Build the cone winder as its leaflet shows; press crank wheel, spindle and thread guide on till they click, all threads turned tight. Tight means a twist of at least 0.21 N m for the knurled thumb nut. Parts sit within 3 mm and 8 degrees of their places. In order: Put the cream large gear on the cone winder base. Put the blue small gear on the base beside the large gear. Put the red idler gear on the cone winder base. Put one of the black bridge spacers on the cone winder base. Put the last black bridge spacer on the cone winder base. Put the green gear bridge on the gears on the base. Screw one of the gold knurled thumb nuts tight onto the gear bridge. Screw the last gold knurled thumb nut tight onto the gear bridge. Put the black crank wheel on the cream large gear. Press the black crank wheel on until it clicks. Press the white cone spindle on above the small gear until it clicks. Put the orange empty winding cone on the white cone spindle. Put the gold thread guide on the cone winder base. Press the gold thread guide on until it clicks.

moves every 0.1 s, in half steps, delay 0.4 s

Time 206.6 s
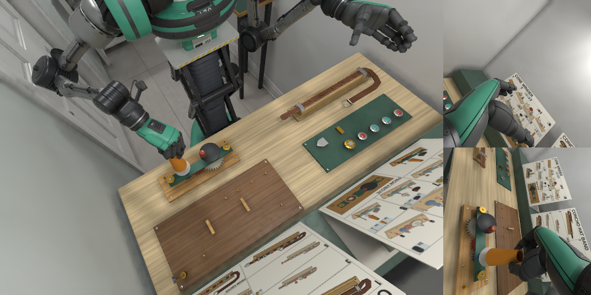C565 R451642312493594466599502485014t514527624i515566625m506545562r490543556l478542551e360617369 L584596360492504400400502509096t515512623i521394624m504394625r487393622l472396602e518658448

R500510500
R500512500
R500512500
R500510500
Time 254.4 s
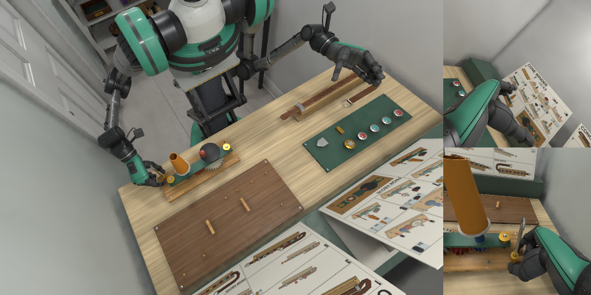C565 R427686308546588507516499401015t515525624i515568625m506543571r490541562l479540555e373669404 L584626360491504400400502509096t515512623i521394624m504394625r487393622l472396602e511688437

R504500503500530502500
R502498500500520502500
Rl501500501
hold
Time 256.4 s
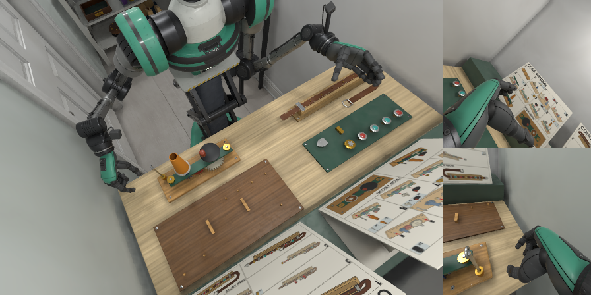C565 R408673301543590491481500402025t515520625i515575625m507544574r490540566l479539559e372669402 L584626360491504400400502509096t515512623i521394624m504394625r487393622l472396602e511688437

hold
hold
hold
hold
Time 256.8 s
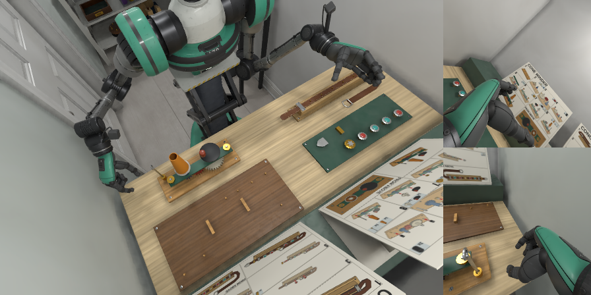C565 R408673301543590491480500402025t515520625i515575625m507544574r490540566l479539559e372669402 L584626360491504400400502509096t515512623i521394624m504394625r487393622l472396602e511688437

hold
hold
hold
hold
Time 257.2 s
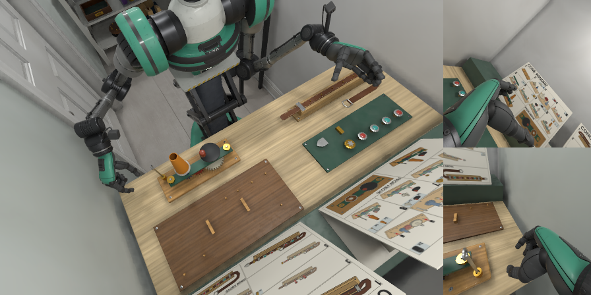C565 R408673300543590491480500402025t515520625i515575625m507544574r490540566l479539559e372669402 L584626360491504400400502509096t515512623i521394624m504394625r487393622l472396602e511688437

done
